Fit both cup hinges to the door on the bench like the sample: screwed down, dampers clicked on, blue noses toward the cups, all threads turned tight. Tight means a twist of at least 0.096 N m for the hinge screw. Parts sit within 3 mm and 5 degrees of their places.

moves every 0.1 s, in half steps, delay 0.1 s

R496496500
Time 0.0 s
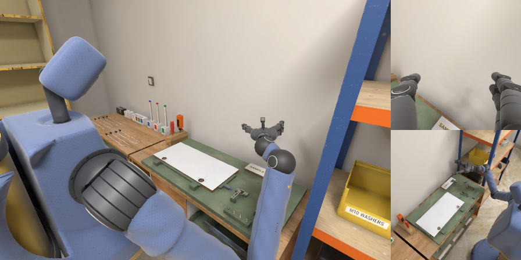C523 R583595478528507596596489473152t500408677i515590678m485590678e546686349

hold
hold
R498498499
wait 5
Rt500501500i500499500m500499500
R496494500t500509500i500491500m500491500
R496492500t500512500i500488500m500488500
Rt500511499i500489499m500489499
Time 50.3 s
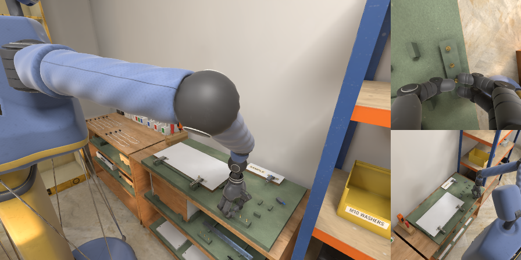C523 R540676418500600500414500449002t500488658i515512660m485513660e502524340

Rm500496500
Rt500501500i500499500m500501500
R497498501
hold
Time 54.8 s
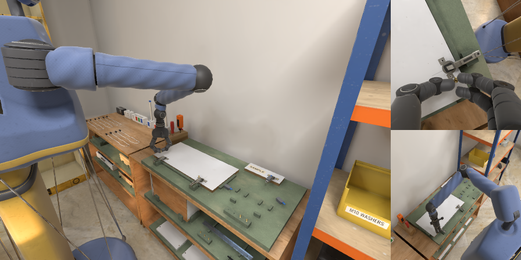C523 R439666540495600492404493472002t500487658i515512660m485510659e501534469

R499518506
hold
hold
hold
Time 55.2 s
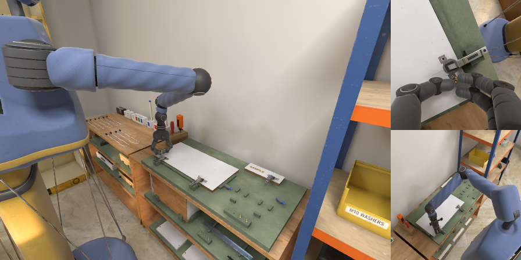C523 R440671541495600492404493472002t500487658i515512660m485510659e500537470

hold
hold
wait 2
R501502503
R505506504
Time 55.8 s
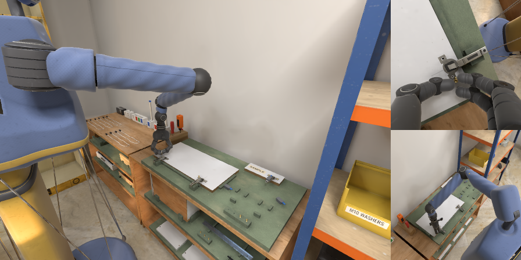C523 R440671541495600492404493472002t500487658i515512660m485510659e500537470

R507510505
R505510504
R501508503
R497506501
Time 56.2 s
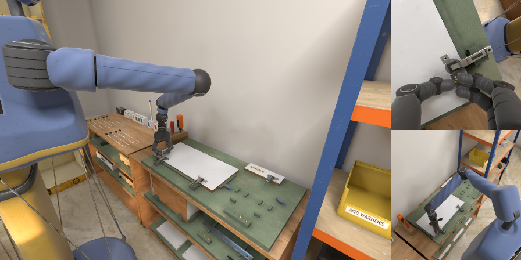C523 R441673542495600492404493472002t500487658i515512660m485510659e500538470

R497506503
R497506503
R497506503
R495504502
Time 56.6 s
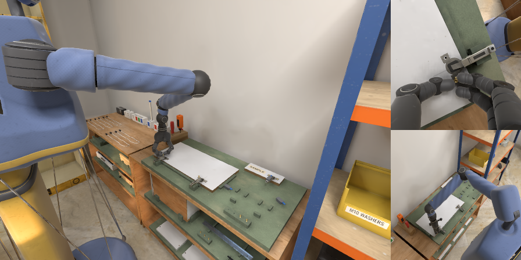C523 R441674543495600492404493472002t500487658i515512660m485510659e499540470

R497502501
R497500501
R498500499
hold
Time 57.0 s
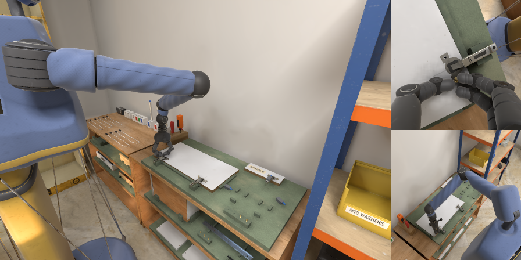C523 R441675543495600492404493472002t500487658i515512660m485510659e499540471

hold
hold
hold
hold
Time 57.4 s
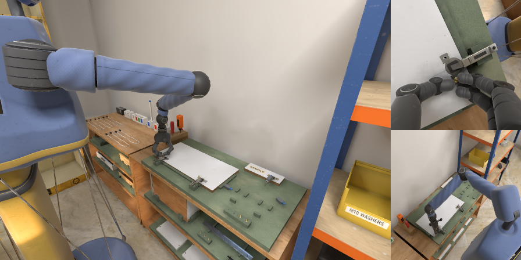C523 R441676543495600492404493472002t500487658i515512660m485510659e499541470

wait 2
Ri500499500
Rt500498500i500502500m500502500
Rt500497500i500503500m500503500
R497498501t500495500i500505500m500505500
hold
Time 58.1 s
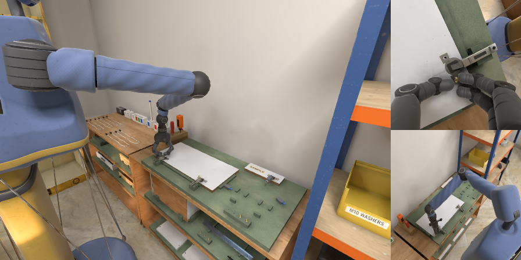C523 R441676543495600492404493472006t500485658i515514660m485512659e499541470

Rm500504500
Rm500502501
hold
Rm500501501
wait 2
R498474499
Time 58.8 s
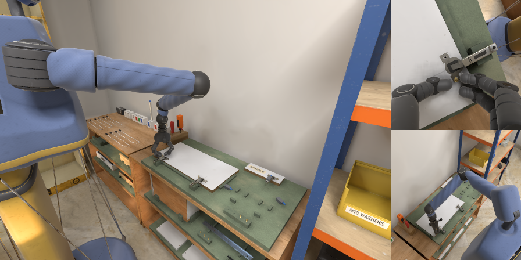C523 R441676543495600492404493472013t500482658i515517660m485517660e499541471

R502450494503502497500
R517438477512514492500e532462451
R533444453523526486500e547456416
R546448433534536482500e556454385
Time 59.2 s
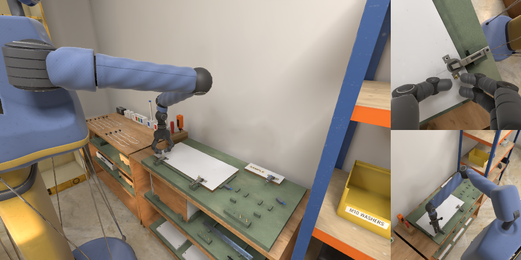C523 R443668541498600496403497476013t500481658i515517660m485517660e502535466

R553454422542540479500e557468361
R558462416546544478500e551496341
R560470417548546479500e539520334
R560480417545546480500e524536336
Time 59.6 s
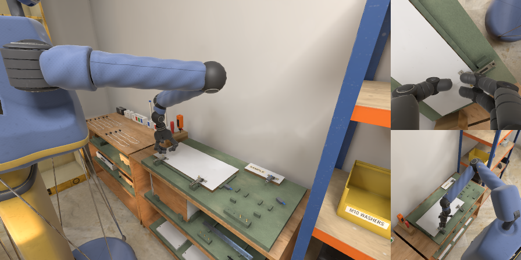C523 R455658526515596523401514506013t500481658i515517660m485517660e513529439

R559486419543544481500e513546332
R556490424537540485500e503546330
R552494429531536489500e494540332
R555496428524536495500e486526340
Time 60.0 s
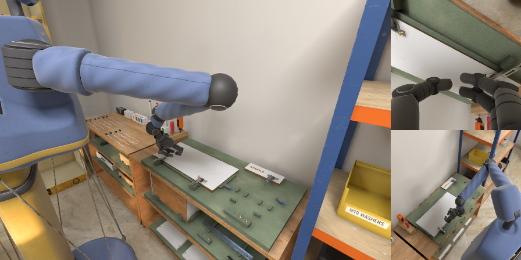C523 R468654510537583542411518541013t500481658i515517660m485517660e516536406

R560498421519540502500e482512353
R564498421517542507500e479500367
R567498420514542508500e478494379
R567496420514542508500e474488389
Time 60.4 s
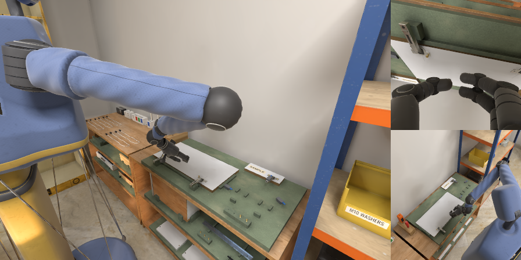C523 R481654493549577542427510567013t500481658i515517660m485517660e513540377

R564498421514542508500e471490396
R564498421515542506500e468490402
R565498419515544506500e468492406
R565498419517544505500e465488409
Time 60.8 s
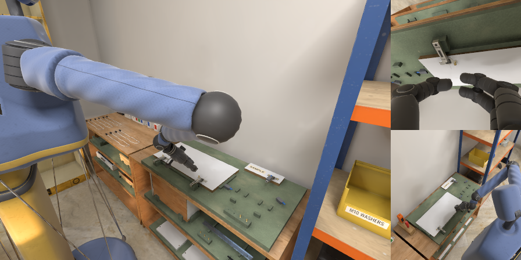C523 R496654475556576533451498587013t500481658i515517660m485517660e507538356

R567498420517542505500e460486415
R567496420517542505500e460486422
R567496420517542507500e462486427
R565500419516542509500e466484438
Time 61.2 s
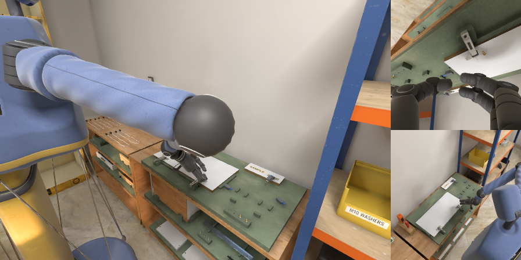C523 R511654458561575525480484597013t500481658i515517660m485517660e500535339

R567500420513542514500e473478451
R569502421511542526500e479474463
R570506423504540541500e490470478
R570510423500538550500e496470489
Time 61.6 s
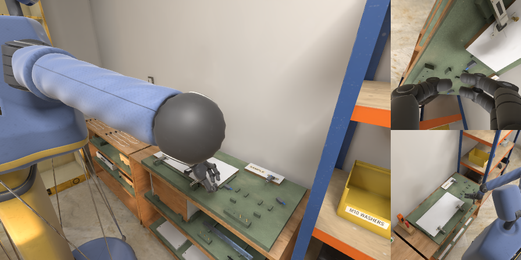C523 R525655440558580515512473596013t500481658i515517660m485517660e494531328

R571512421496532555500e501474498
R571512420493524556500e506482507
R573514420493516551500e513488516
R570516423495510543500
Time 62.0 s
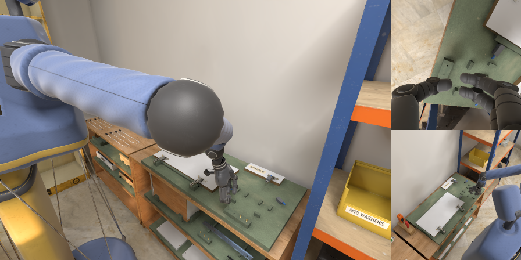C523 R540659423526596504542485589013t500481658i515517660m485517660e493525326

R564516427496506531500
R550518439496502520500
R530524461498500510500
R514530482498500504500
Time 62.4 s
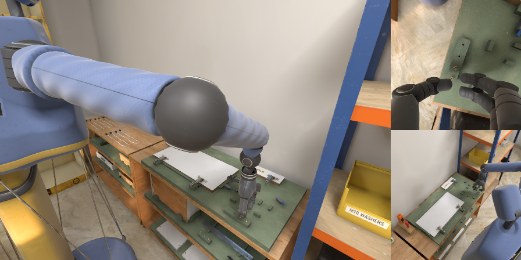C523 R553664407502600501549498587013t500481658i515517660m485517660e495525329

R505534493
R498528499
R497514501
hold
